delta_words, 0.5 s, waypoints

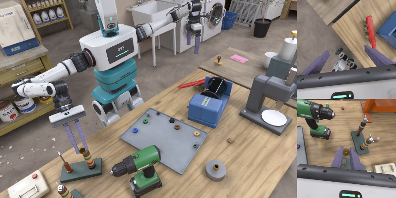R -324 636 483, 29 77 -57, -89 1 -45, 23. L 239 602 1230, 0 100 0, 21 0 -98, 128. Base. Camera 832, -6 64 77, 100 9 0

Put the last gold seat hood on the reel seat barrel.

R left 103 up 7 near 4 tipnear 1 cw 6 close 3 L right 0 tipaway 0 B500500500
